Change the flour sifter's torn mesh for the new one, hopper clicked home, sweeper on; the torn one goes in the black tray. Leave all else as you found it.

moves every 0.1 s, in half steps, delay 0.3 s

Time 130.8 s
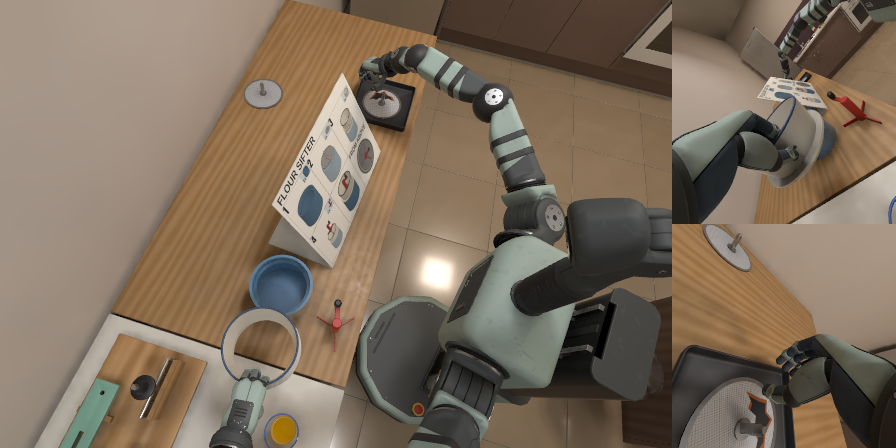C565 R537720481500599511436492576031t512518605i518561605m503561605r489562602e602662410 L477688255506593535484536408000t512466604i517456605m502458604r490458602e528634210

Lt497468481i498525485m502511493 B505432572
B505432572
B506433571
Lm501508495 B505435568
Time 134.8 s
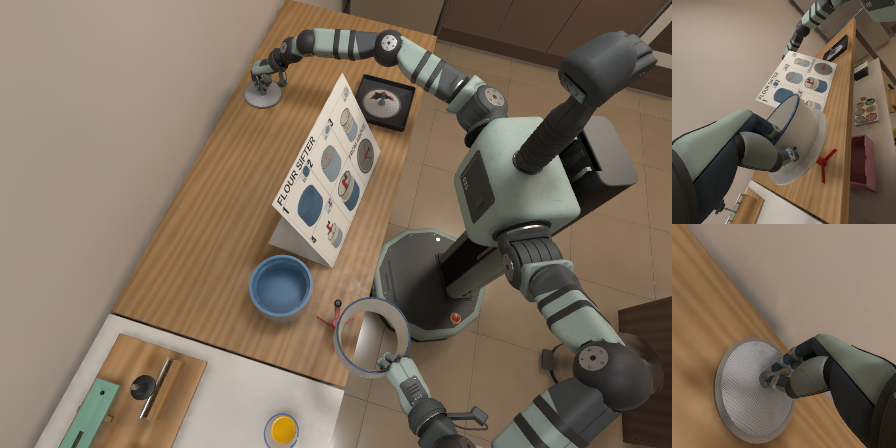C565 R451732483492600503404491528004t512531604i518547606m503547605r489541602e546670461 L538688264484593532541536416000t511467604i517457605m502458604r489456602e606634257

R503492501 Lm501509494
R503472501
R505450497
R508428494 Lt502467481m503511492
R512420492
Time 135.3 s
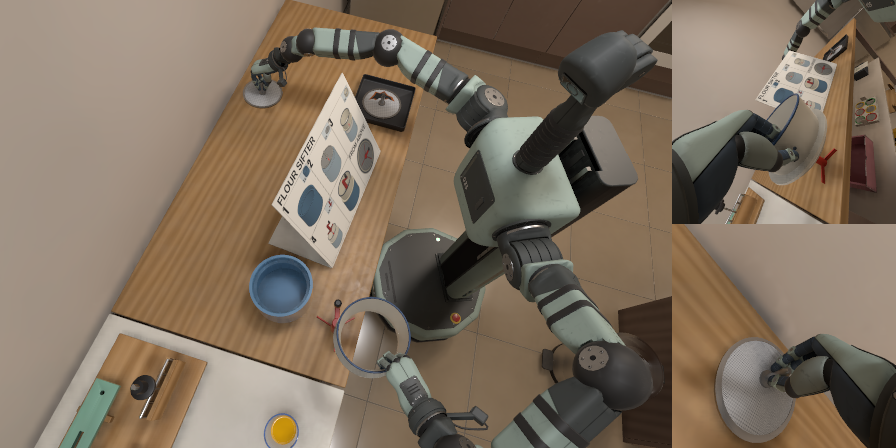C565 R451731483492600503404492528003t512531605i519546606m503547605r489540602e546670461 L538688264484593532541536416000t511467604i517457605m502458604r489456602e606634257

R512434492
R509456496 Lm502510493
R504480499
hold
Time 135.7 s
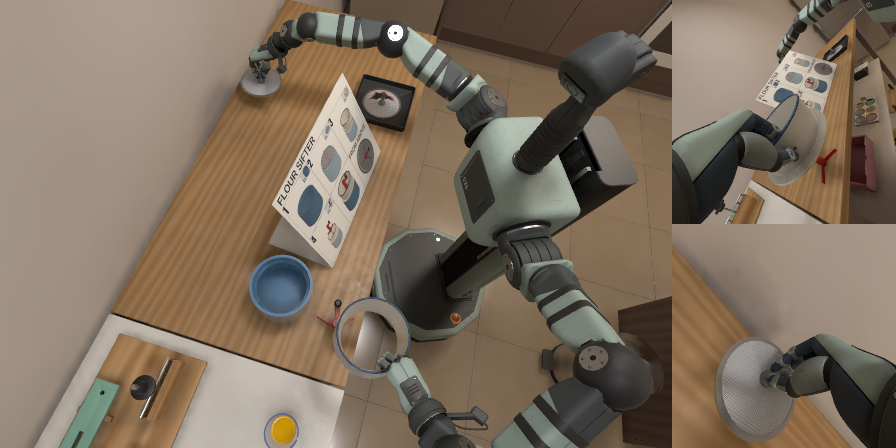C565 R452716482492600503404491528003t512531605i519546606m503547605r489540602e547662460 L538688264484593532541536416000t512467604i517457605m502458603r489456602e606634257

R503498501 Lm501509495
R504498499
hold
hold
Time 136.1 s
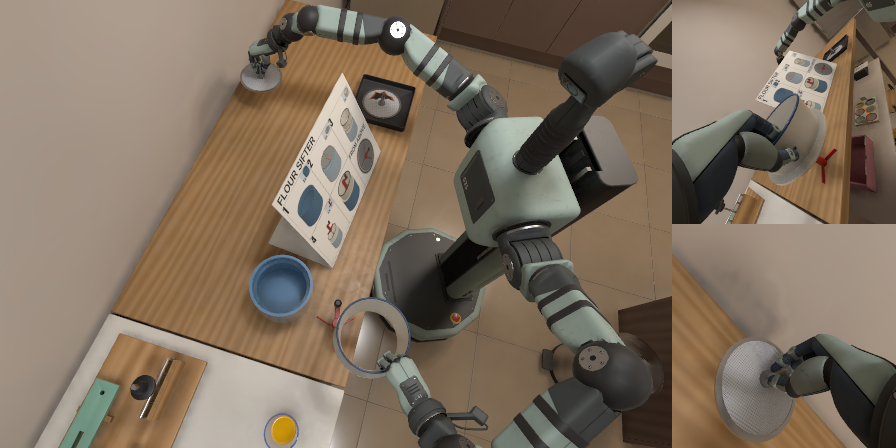C565 R452712482492600503404491528003t512531605i519546606m503547605r489540602e548659459 L538688264484593532541536416000t512467604i517457605m503458603r489456602e606634257

hold
hold
B500502498
B499508492
B499516485
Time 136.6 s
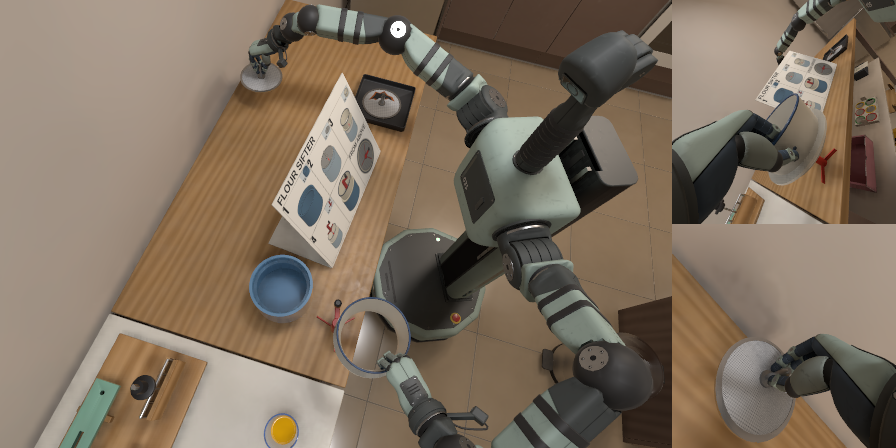C565 R452712481492600503404491528003t512531605i519546606m503547605r489540602e548659460 L538688264484593532541536416000t512467604i517457605m503458604r489456602e606634257

B499523478
B498531471
Rt502511496i498493498m501495498 B498537465
B498543459
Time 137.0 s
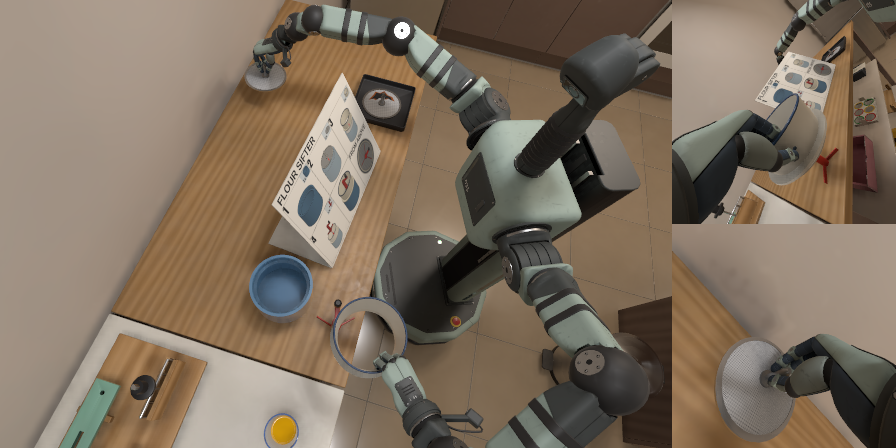C565 R457712483492600503405492531003t512531605i519546606m503547605r489540602e551659458 L535688263485594532538535415000t512467604i517457605m503458604r489456602e604634254

B498549453
B498554448
B498558444
B498562441
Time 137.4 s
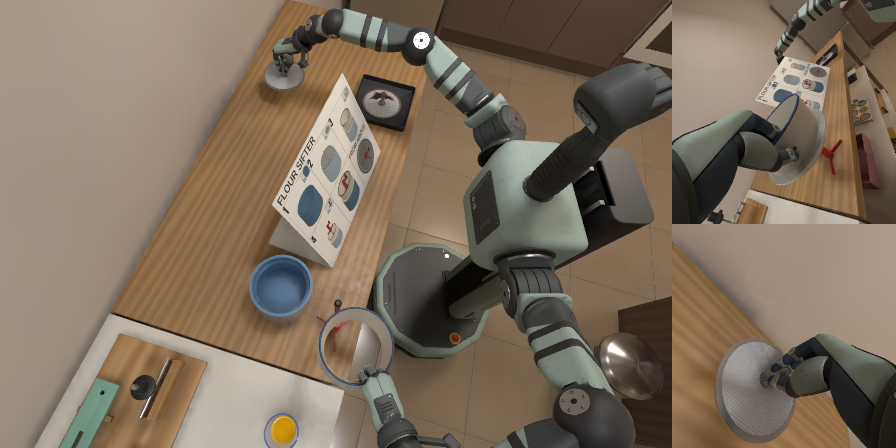C565 R473712484492600504409491542003t512531605i518547606m503547605r489540602e562659450 L526688257489593534529536411000t512467604i517457605m503458604r489456602e594634242

B498565437
B498567436
B498569434
B499569434
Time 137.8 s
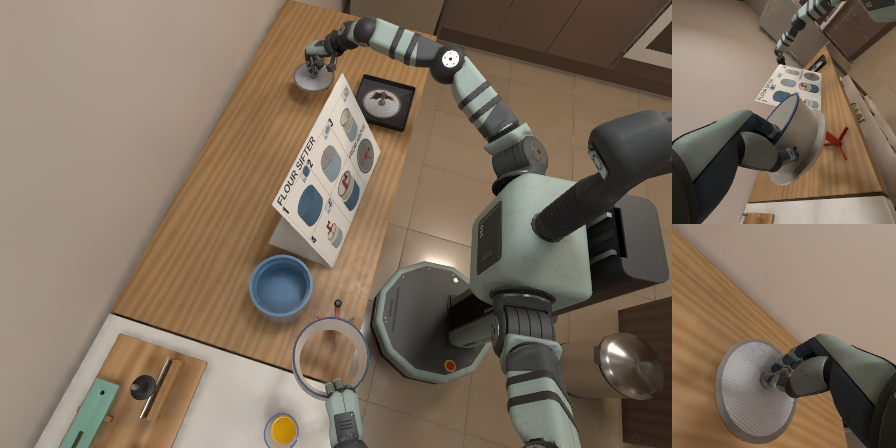C565 R498712484493600505418491557004t513531605i517547606m503547605r489540602e579659435 L511688250495593535513536407000t512467604i517457605m503458604r489456602e575634224

B499569433
B498568435
B498566437
B498563439
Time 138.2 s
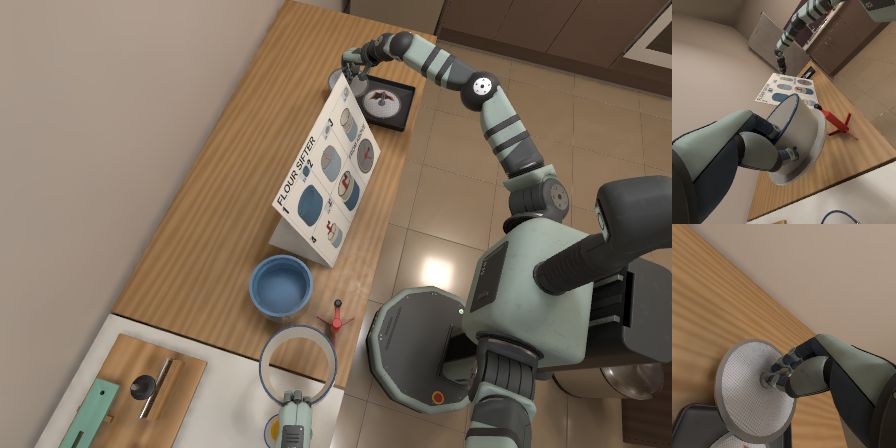C565 R525712477494600506431491572004t513531605i517547606m503547605r489540602e595659414 L492688246502593536494536407000t512467604i517457605m503458604r489456602e550634208

B498560442
B498556447
B499551451
B499545457
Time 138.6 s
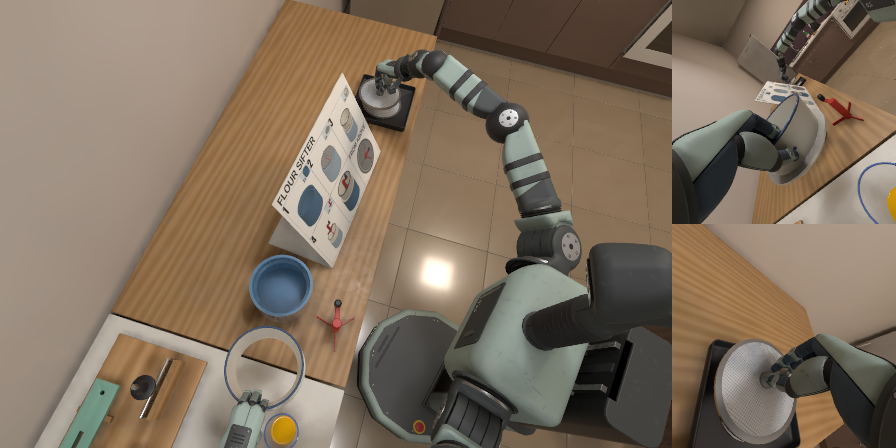C565 R550712466496600508446491584004t513531605i517547606m503547605r489540602e607659391 L473688246509593535476536410000t512467604i517457605m503458604r489456602e523635197

B498539462
B498533468
B498526475
B499519482
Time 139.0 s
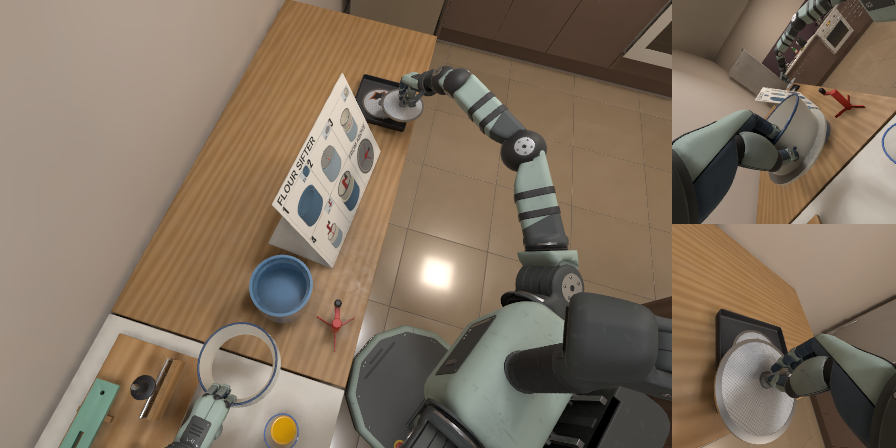C565 R566712455497600508458491590004t513531605i517547606m503547605r489540602e613659371 L459688248514593533464536414000t512467604i517457605m503458604r489456602e501634193

B499511489
hold
hold
hold
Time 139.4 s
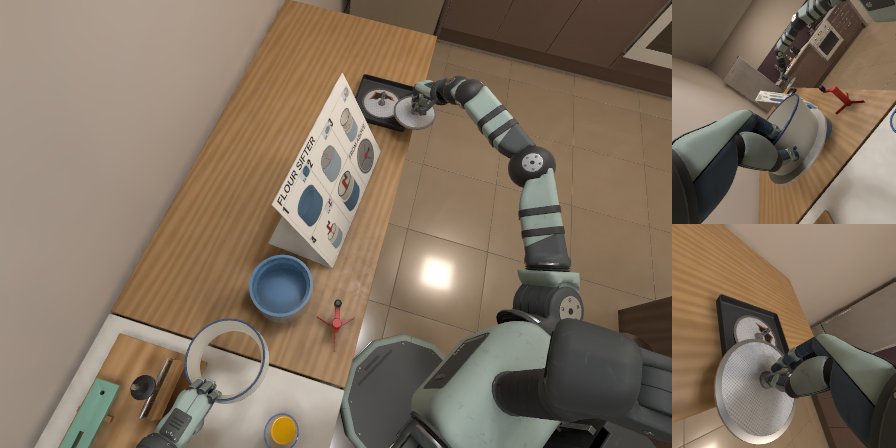C565 R574712449497600508465491593004t513531605i517547606m503547605r489540602e615659361 L453688250516593532458536417000t512467604i517457605m503458604r489456602e489634192

hold
hold
Lt503467481m501510494
hold
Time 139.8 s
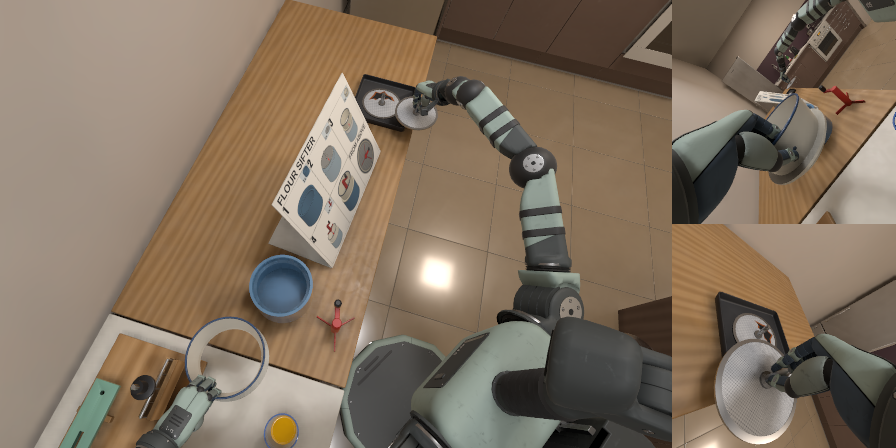C565 R575712450497600508465492593004t513531605i517547606m503547605r489540602e615659360 L453688250516593532458536417000t512467604i517457605m503458604r489456602e488634192

hold
R501498494
R492490481500498500500
R479478463500496500500
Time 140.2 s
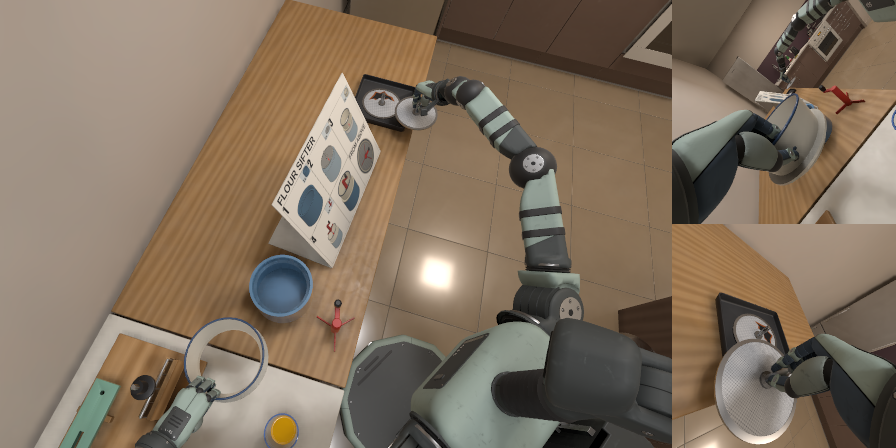C565 R575712449497600508465491593004t513531605i517547606m503547605r489540602e615659360 L453688250516593532458536417000t512467604i517457605m504458604r489456602e488634192

R465468442500494500500t500511496i500492497
R455462424500490500500
R451460415500486500500
R450460410500484500500t501512496i499492497
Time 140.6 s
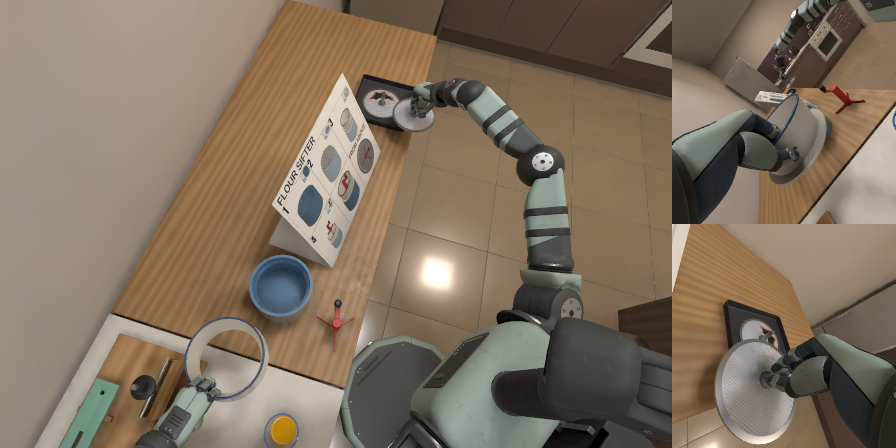C565 R571709444497600508463491593004t513531605i518547606m503547605r489540602e618657359 L453688250516593532458536417000t512467604i517457605m504458604r489456602e488634192

R453464406500484500500t502513496
R456468404499482498500m501494498
R459470402499482498500t501511496i499493497m501495498e512482489
R461472401498482501500t501513496i499492497
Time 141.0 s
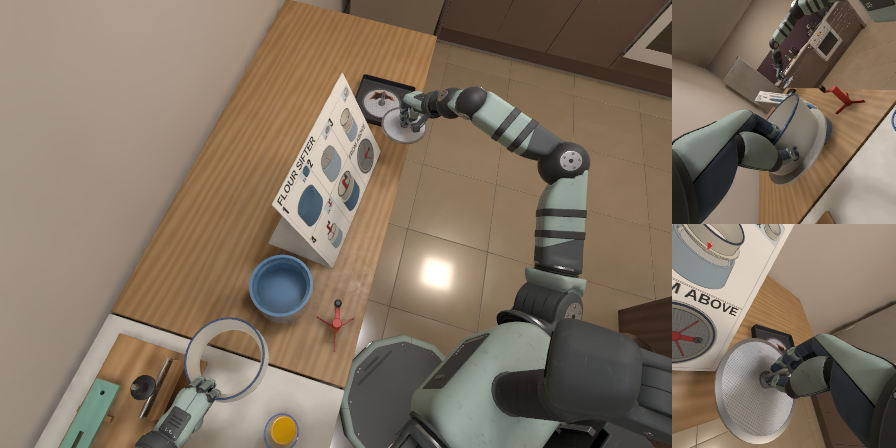C565 R560701426496600508454491588003t512531604i518546606m503547605r489540602e624649356 L453688250516593532458536417000t512467604i517457605m504458604r489456602e488634192

R465476400498480501500t502513495m500494497
R467478399500480500500
R469482398499480498500
R472484396499480498500t501511496i498493497m500495497
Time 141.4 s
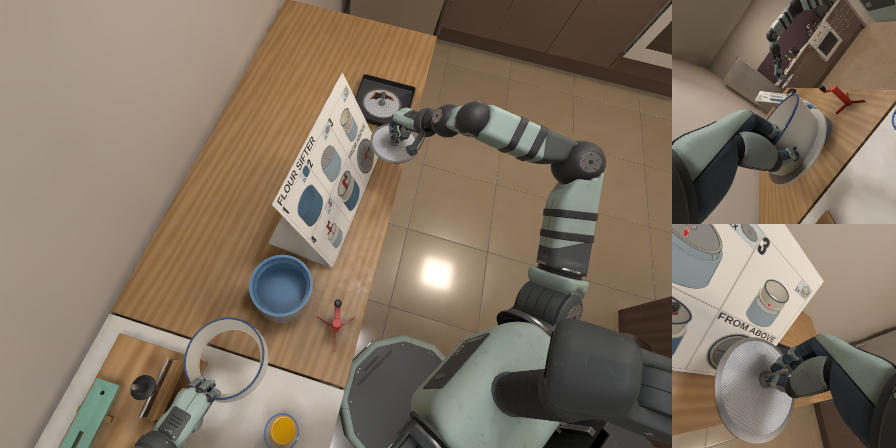C565 R550695404495600507442491581003t512531605i519546606m504547606r489540602e628644353 L453688250516593532458536417000t512467604i517457605m504458604r489456602e488634192

R473486394498478501500t501510497m501495498
R473488394498478501500t501509497i499494498m501496498
R475492393499480498500t501511497i500493498e483484490
R475492393500480500500
